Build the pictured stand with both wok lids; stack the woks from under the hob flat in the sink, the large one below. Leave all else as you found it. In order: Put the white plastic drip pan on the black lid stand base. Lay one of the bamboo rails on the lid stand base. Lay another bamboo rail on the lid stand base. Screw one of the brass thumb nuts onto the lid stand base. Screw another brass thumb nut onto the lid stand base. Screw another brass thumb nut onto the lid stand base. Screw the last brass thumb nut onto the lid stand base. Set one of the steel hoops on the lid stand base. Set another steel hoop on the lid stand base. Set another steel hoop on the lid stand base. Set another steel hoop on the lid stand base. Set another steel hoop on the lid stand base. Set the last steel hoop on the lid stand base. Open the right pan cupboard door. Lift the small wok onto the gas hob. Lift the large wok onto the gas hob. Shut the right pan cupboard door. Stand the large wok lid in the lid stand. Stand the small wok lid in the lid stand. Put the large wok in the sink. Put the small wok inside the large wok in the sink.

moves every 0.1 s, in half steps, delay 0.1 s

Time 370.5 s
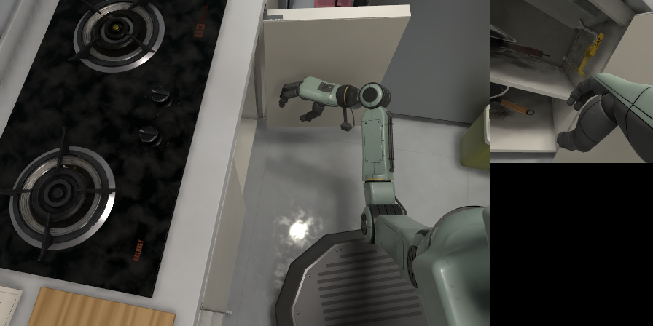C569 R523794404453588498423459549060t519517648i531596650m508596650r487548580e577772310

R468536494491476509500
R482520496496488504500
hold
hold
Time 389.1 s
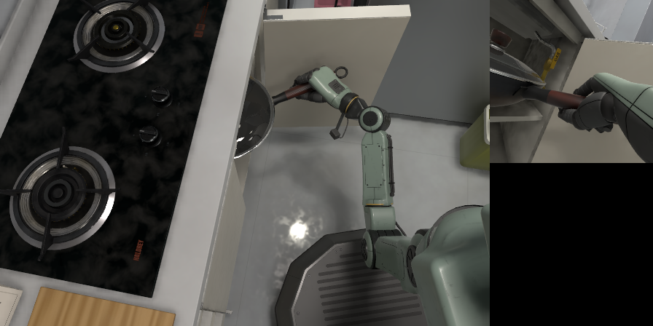C569 R527779415442572538461435566000t545565637i528554640m507536596r488540576e577777293

hold
R501490497
hold
R503488496
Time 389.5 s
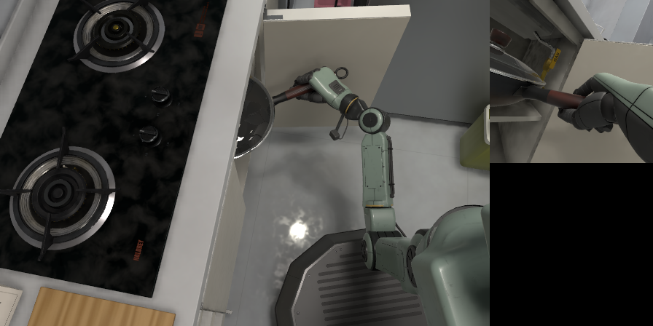C569 R527779415442572539462434565000t546565637i528554640m507536596r488540576e577777292

hold
R503488496
R503488496
R503488496
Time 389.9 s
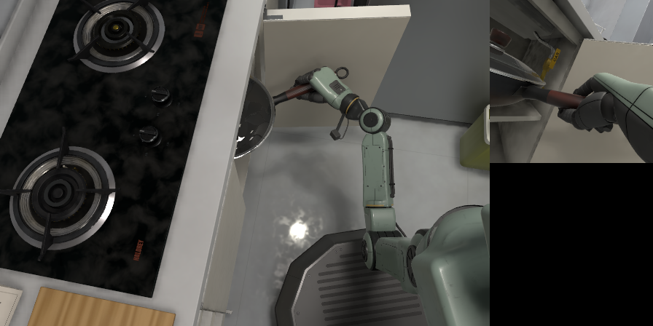C569 R527779415442572539462434565000t546565637i528554640m507536596r488540576e577777292

R507488496
R516488496
R534488496
R552488496
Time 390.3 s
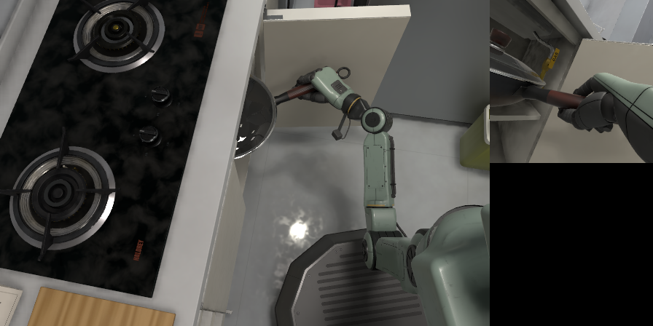C569 R529779415442572539462434565000t546565637i528554640m507536596r488540576e577777292

R549488496
R530488496
R512490496
R505490497
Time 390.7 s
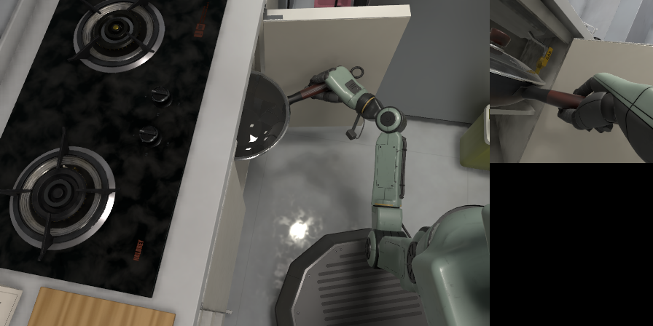C569 R538779415442572539462434565000t546565637i528554640m507536596r488540576e579777292

R504488496
hold
R507488496
R513490496m500500499r499503497
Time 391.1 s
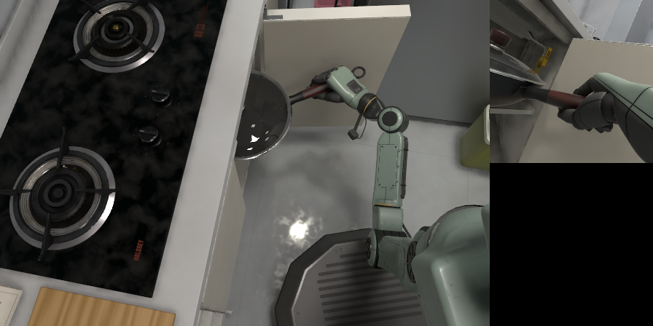C569 R539779415442572539462434565000t546565637i528554640m507536596r488540576e579777292

R531488496488498526500m500501498
R555486493
R573486490
R577488488
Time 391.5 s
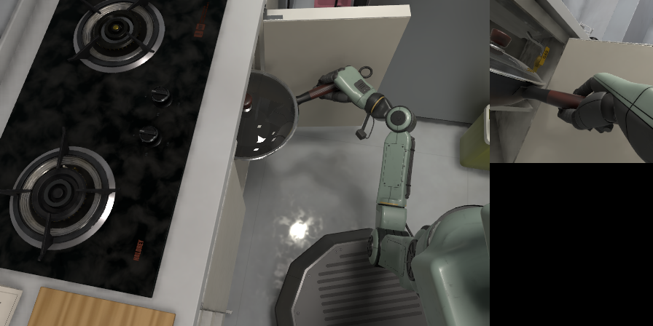C569 R546779415442572539462434565000t546565637i528554640m507536594r487540575e581777293

R577488488488498526500
R577488488488496526500
R576490487
R575490485r500503498
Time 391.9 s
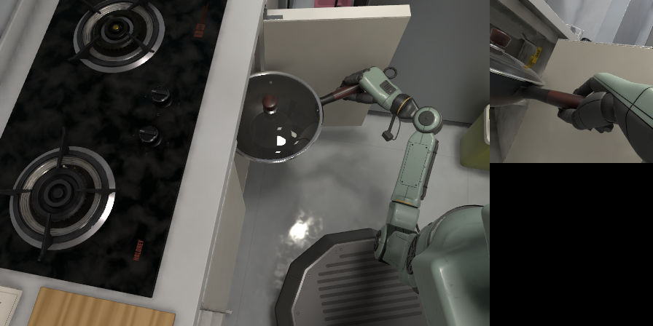C569 R563778413442572538461434564000t546565637i528554639m507537594r487540575e585776295

R575490485
R575490485r501503497
R576490482
R574490483488498526500
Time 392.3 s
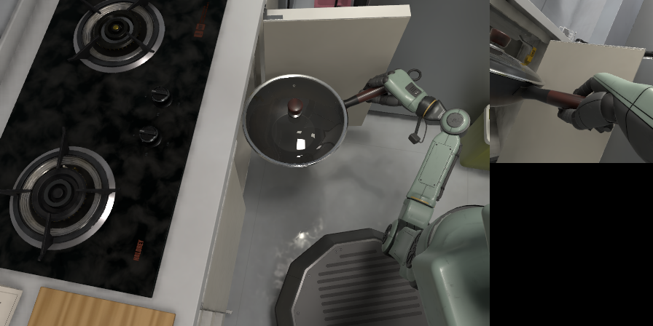C569 R580778410441572538461434564000t546565637i528554639m507537594r487540575e591775297

R572490484
R568490484
R552490488
R523492493
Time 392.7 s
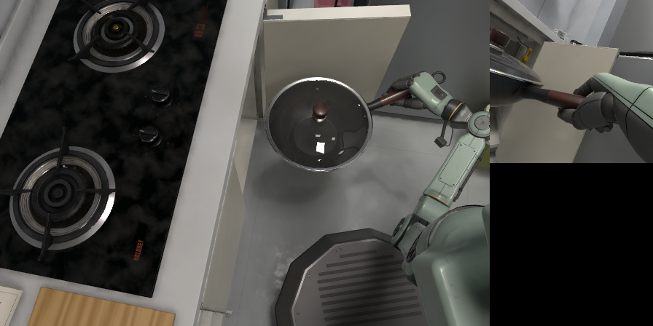C569 R596778407441571538461434564000t546565637i528553639m507537594r488540575e597773300

hold
R499492498r499503498
Rr498503498
B498500501
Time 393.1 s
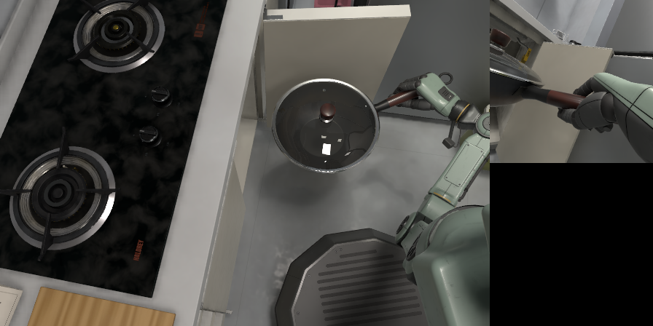C569 R599778407441571537460434564000t546565637i528553639m507537594r488540575e599773300

R500490496487500524500 B492500505
R500490496 B483500511
Rr500503497 B474500517
B465499521
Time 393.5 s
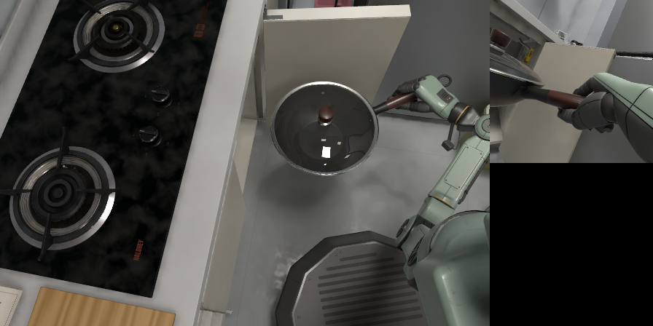C569 R597779403441572536459434564000t546565637i528553639m507537594r486540575e599773297

R498488496 B458499526
B452499529
B447498532
R501490497488498526500 B443498535
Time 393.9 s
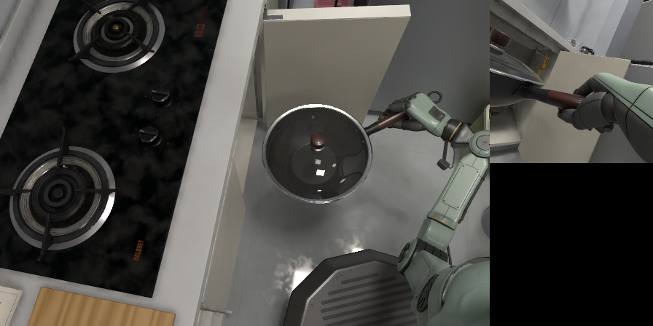C569 R588778387438572531454435560000t546565637i528553639m507537594r487540575e598773281

B441498535
B439498535
R503490496486500525500 B440498536
B441498536
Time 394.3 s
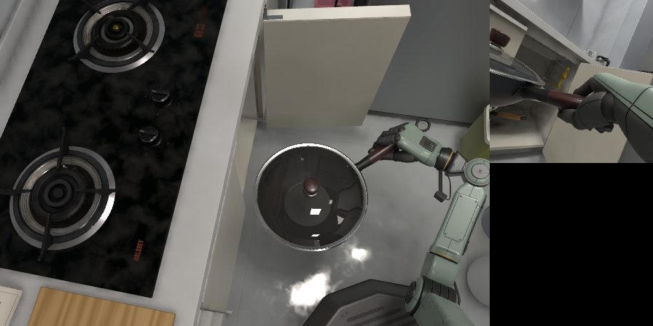C569 R578778361435572524448434554000t546565637i528553639m507537594r487540575e600773258

B444498534
B449498531
B455499527
B461499522
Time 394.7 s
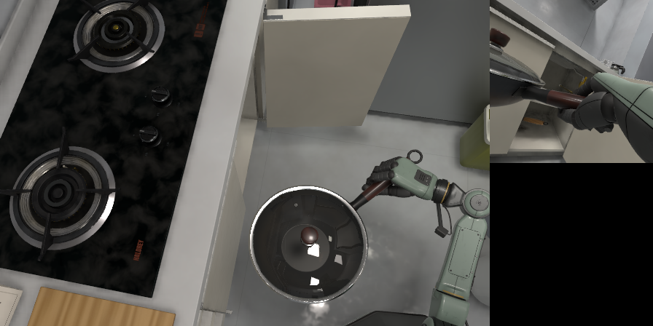C569 R571778336432571517443434548000t546565637i528553639m507537594r487540575e604773235

B468499519
B476499514
R502492499 B486500508
B494500503
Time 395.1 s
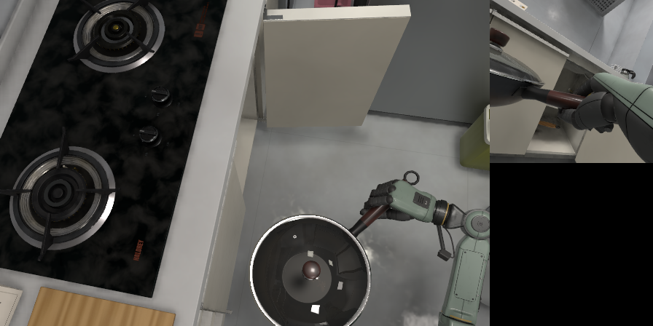C569 R569778321431571513440433544000t546565637i528553639m507537594r487540575e608773222

hold
hold
R501490497478502518500
hold
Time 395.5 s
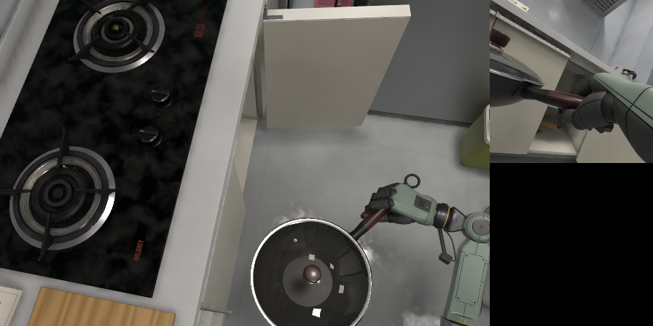C569 R569778320431571513440433544000t546564638i528553639m507537594r487540575e608773221

hold
hold
R516494528480510519500
R531496558480520519500
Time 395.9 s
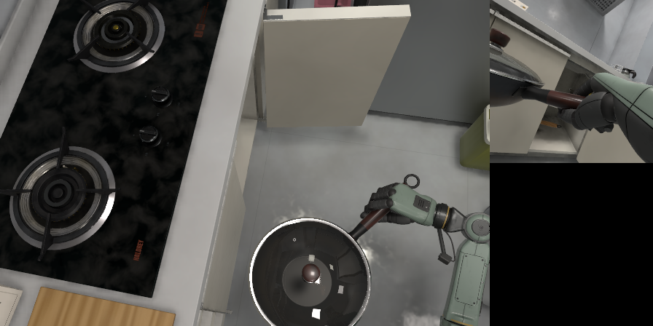C569 R569778320431571513440434545000t546564638i528553639m507537594r487540575e608773221

R539498579479528520500t510530476r500503497
R539498583477532521500r501503497
R538498586479536521500r502503497
R536498585479536521500
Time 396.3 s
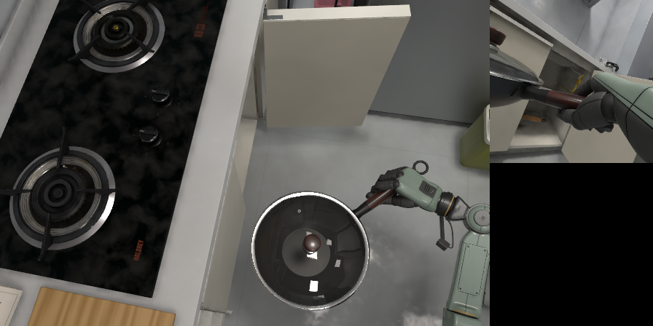C569 R576780336434571524449434555000t546564638i528552639m507537594r487540575e610770227

R531496585481534521500
R528494582483534520500
R521492579483534520500
R511492575484534521500
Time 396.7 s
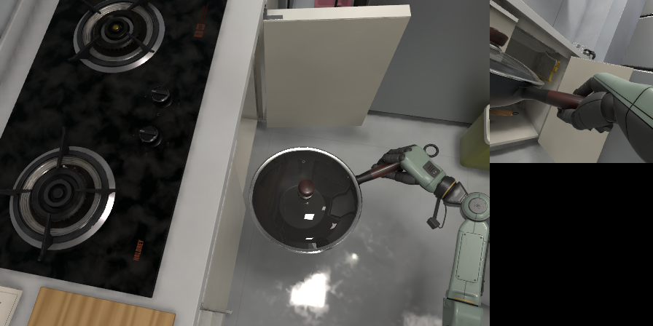C569 R583783356442572537464436568000t547564638i528552639m507537594r488540575e611767233

R493490571487534522500
R479488566488532521500
R456488560490532521500
R437486554491530522500
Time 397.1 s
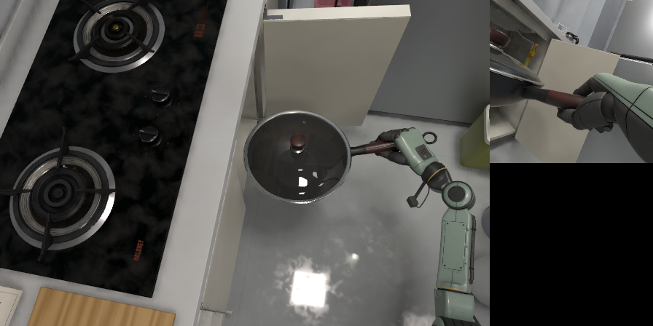C569 R583785372454575546480440577000t546564638i528552639m507537594r488540575e607764239

R427484541494524523500
R428480529495516522500r498503499
R423478520498510523500r497504499
R414476516501506524500t511530475r497504500
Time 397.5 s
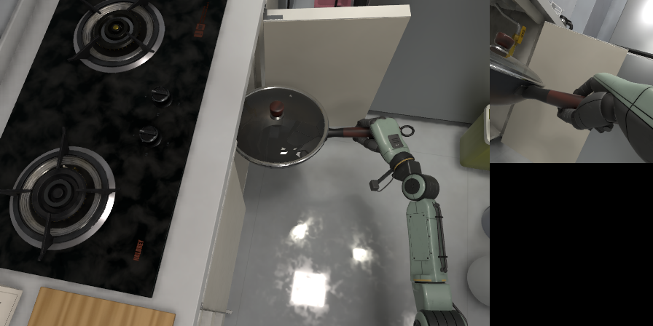C569 R569787382465579550492444582000t546564638i528553639m507537594r488539574e598761243

R401474516502504526500r498504501
R396474516502504526500r499504500
R403476512502504526500r501504500
R412482508504504525500
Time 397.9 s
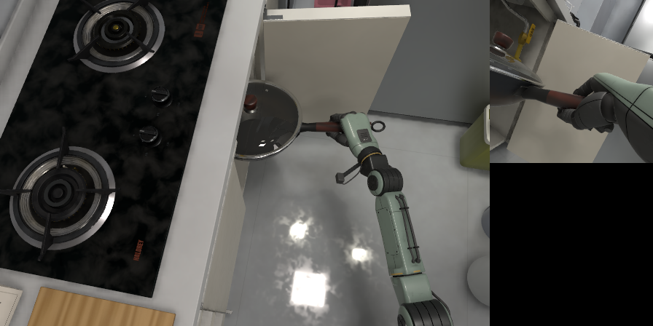C569 R550786387468580551495445584000t547564638i528553639m507537594r485540576e588757248

R420484502504504525500r501503496
R428484495r502502495
R439486490502502526500r503502495
R451486487502504526500
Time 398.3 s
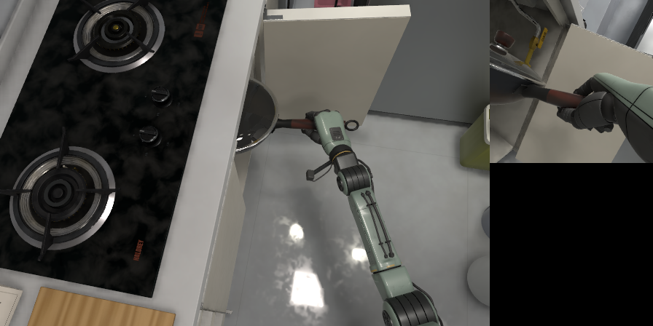C569 R533786388470580552497445583000t548565638i528553639m507537594r487540575e580753251

R459486480502506526500m500501498
R466486472502508526500r500503498
R472488467503510523500
R483486457502516521500
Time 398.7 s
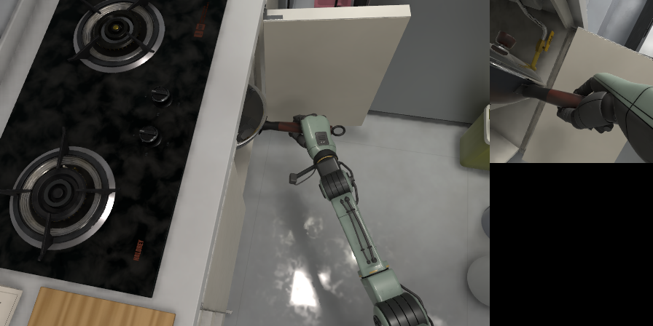C569 R525786385473580553501445584000t548565638i528553639m507537593r489539574e575753249

R494486447502524521500
R507484443504528521500
R520482441504530518500
R527478437504532516500
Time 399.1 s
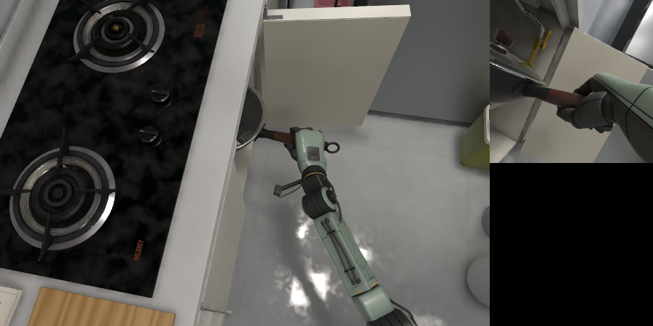C569 R523786374483581556514446583000t548565637i528553639m507538593r488540574e572759240

R532474435505532515500
R538468432507532514500
R543462429509534513500
R544452427511534513500
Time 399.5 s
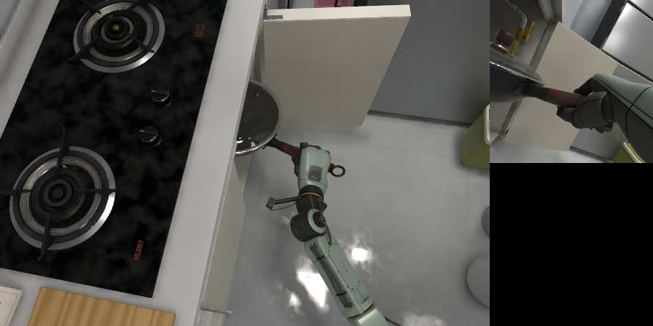C569 R530783360499582557530446579000t548565637i528553639m507538592r488540574e571765230

R544442427513534513500
R540432428517534516500
R538424432520534517500
R533416441519534515500
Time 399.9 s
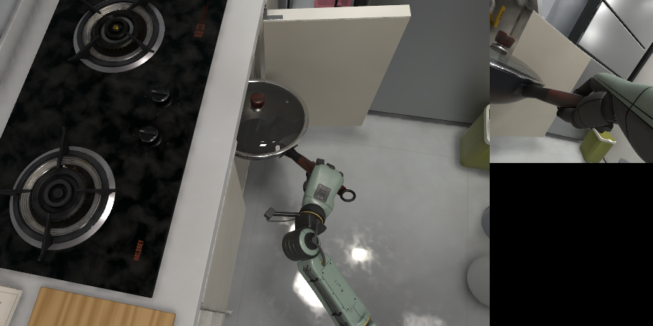C569 R540775345517582554544445570000t548565638i528552638m507538592r488540574e570768223

R529412450519534515500
R522410455521534514500
R521406456521534512500
R516402456523534511500
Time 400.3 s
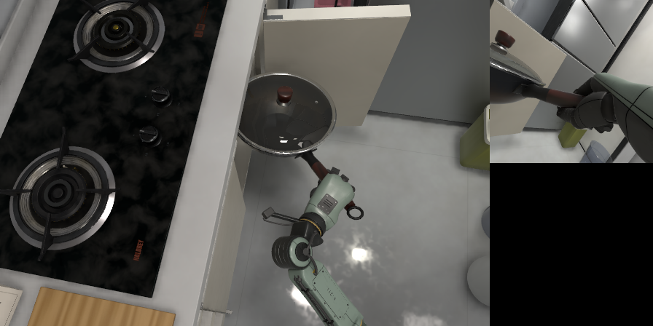C569 R546760333531582548558444558000t548565638i528552638m507538592r488540574e565766224

R510398457524534513500
R504392458526532512500
R497390459528528511500
R492392462528524511500
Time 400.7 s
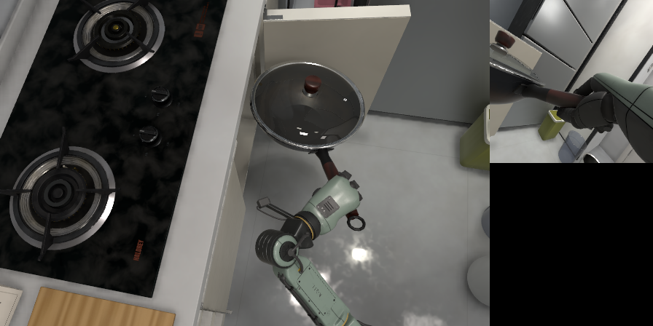C569 R548741324542582540570443544000t548565638i528552638m507538592r488540574e556758231

R487398464527520509500
R485414470528516506500
R488430475528512506500
R488442479
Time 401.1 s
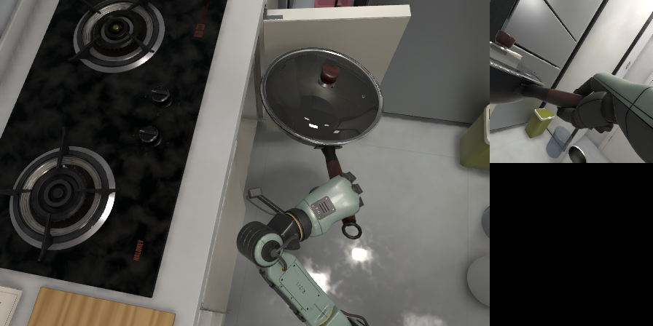C569 R546723316546582534576444533000t548565638i528552638m507538592r488540574e546748236

R484444481530504505500
R471430477
R463420471
R467432474
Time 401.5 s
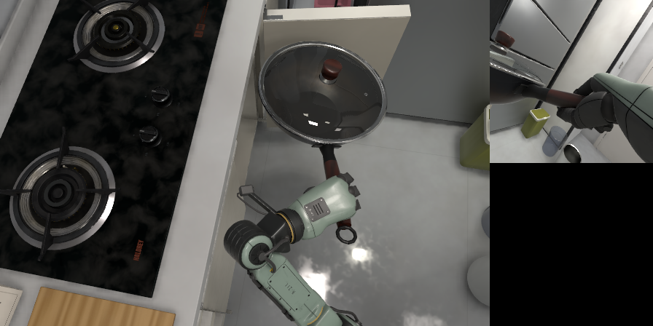C569 R541712312547582533577444530000t548565638i528552638m507538592r488540574e539741238

R472450480530498505500
R465450479528494506500
R457444477528492506500
R471460481541496502500
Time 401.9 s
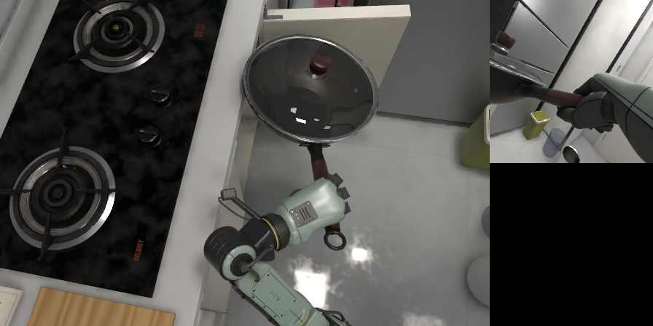C569 R534701308545582535577444532000t548565638i528552638m507538592r489539574e532734238

R490484489541498502500
hold
hold
R476462487528494506500
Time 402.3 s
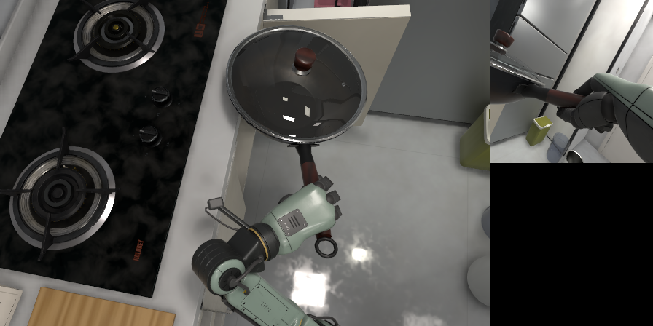C569 R530697306545579541575442530000t548565638i528552638m507538592r489540574e530734235

R445438476530488505500
R424430469530480507500t511530474r498504499
R415434469530472507500r497504501
R411442470528468506500r496505502
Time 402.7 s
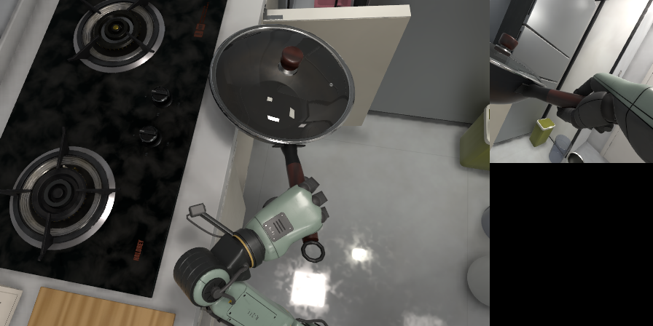C569 R520689303542579544574442535000t548565638i528553639m507538593r488539574e523727233

R414448471529468508500r497505502
R415450473530468510500r499505501
R415452473529468513500r502504499
R418456474527468513500
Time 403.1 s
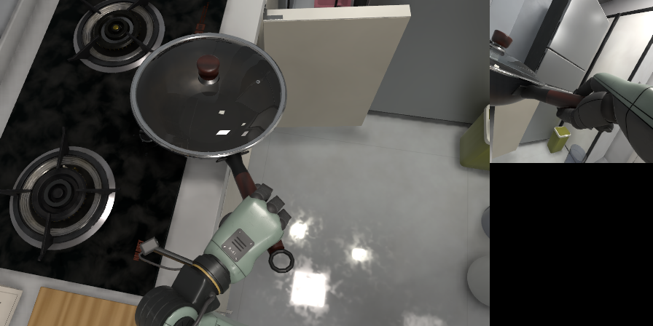C569 R500680298530579553563441551000t548564638i528552638m507538593r485541577e515720225

R420462475525468514500
R421466477526468516500r501502495
R421466477524468517500r502501493
R422466478523468520500r502501492
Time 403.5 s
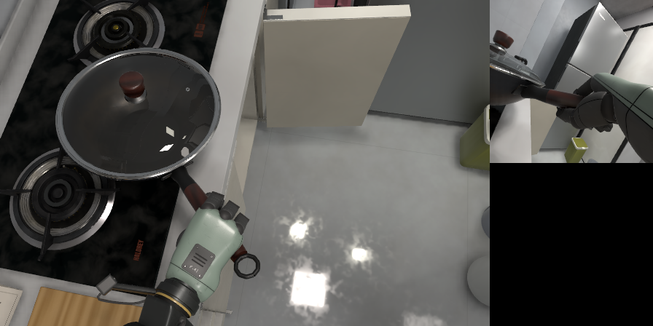C569 R481674293517579559549441564000t548564638i528552638m507538593r486541577e510715218

R423468480523468520500r503501493
R425468479522468522500r502502495
R427470478521468523500r500504499
R432472480519470524500
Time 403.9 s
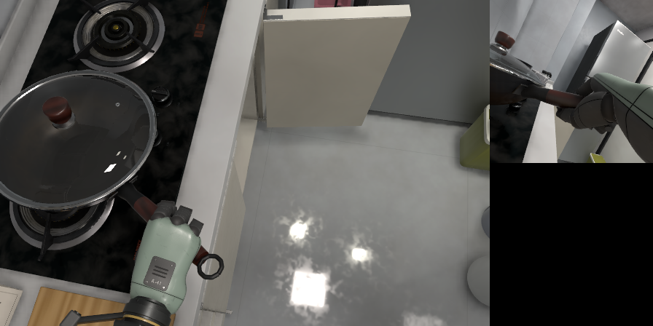C569 R463670289503578562532440573000t549564638i528552638m507538593r489539571e507711213

R443472484517474525500
R469476491515484526500
R494482496
Rr498504500
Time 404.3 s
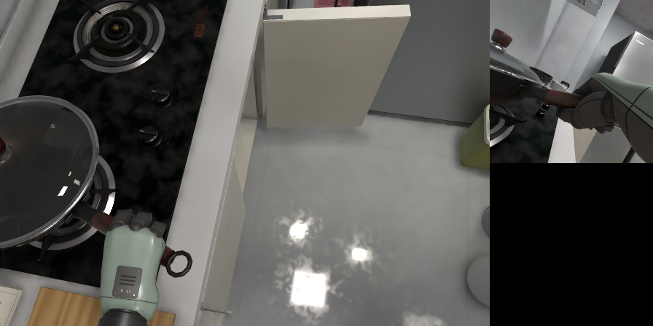C569 R450667286492578562517440578000t549564638i528551638m507538593r489539573e505709211

Rr497505502
Rr497505503
Rr498506503
R506496495516500528500
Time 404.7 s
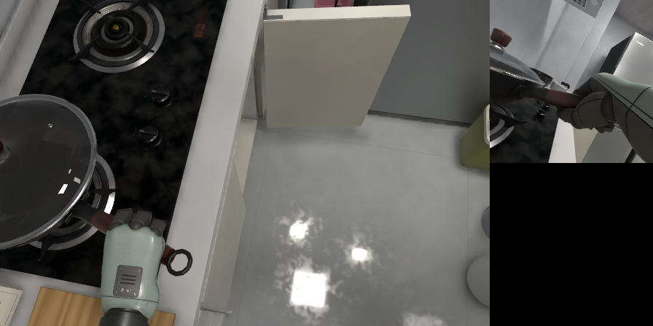C569 R450667286492577563518439577000t549564638i528551638m507538593r486540575e505710211

R517516494528500533500r501505500
R521530492530500534500
R518530491527500531500
R514522493
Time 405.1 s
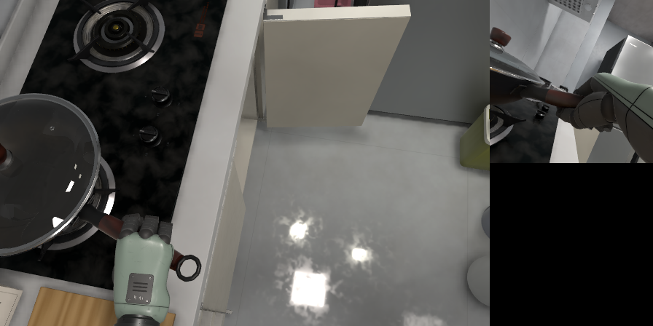C569 R452673286489571570519433571000t549564638i528551638m507538593r486541577e509720209

R509512496513500527500
R505500497
R504490496515502530500
R504486496516502532500
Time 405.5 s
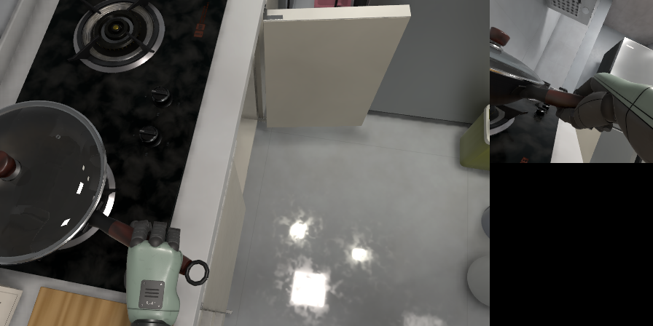C569 R453679286488568572519430569000t549564638i528551638m507538593r486541577e512727208

R504484496514502533500
R504486496513500531500
Rr501502495
Rr502501493
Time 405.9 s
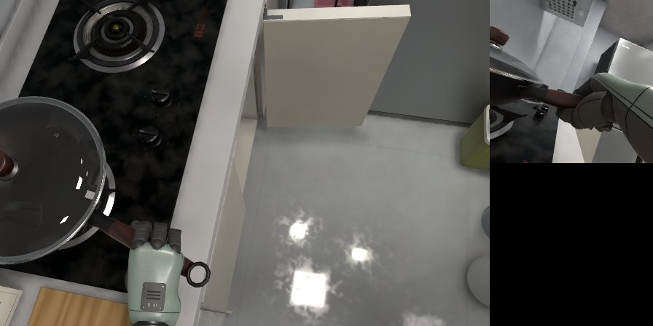C569 R453678286487565575521428566000t549564638i527551638m507538593r486541577e513729208

R504494498504500503500t504515490i500499500r501501497
R504494500t500501500i500501500r500501502
Rt499499501m500501500r499501502
Rt500500499i500501500m500501501r499503502
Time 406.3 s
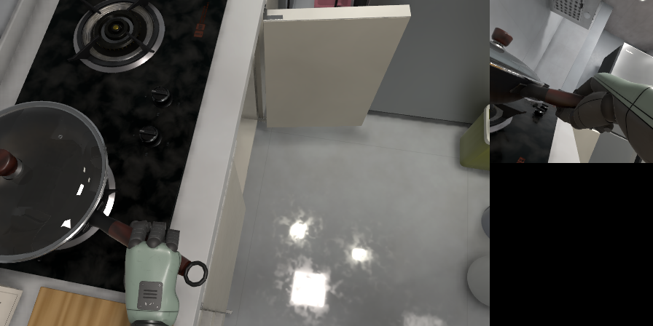C569 R453678286491566574516428567000t549562638i528551638m507538592r487539576e513728208

Rt501502498i500502501r499502501
Rt500501499i501504502m500502505r500503506
Rt491485506i502519508m500517534r500511540
Rt483474508i502525510m499544551r499538561
